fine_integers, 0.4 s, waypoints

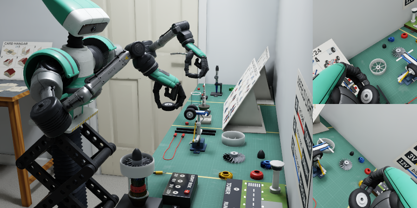R 493 -208 246, -1 9 -100, 97 26 1, 41, tips 15 17 124, 24 74 126, 6 73 125, -10 43 56, -22 42 51. L 510 193 264, -14 -26 -96, -99 13 11, 41, tips 15 -18 125, 23 -74 125, 6 -74 125, -10 -43 56, -22 -42 51. Base. Camera 782 -1389 617, -26 92 -29, 96 26 -2
49303,-20787,24555,-18738,-24436,-952,4126,1540,1718,12429,2355,7407,12590,644,7280,12526,-979,4319,5565,-2199,4211,5076,50973,19337,26425,19062,-21354,1481,4099,1482,-1760,12456,2347,-7354,12503,634,-7364,12523,-985,-4255,5595,-2180,-4163,5064,0,0,0

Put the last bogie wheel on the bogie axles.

50601,-19397,22869,-18395,-24017,-1885,2651,1614,2819,12256,2272,6759,12501,643,6839,12401,-989,4343,5553,-2165,4212,5072,53860,17338,26185,18872,-18137,2500,2646,1383,-3160,12256,2283,-6675,12397,623,-6591,12324,-997,-4279,5589,-2146,-4164,5054,-39,-25,-9
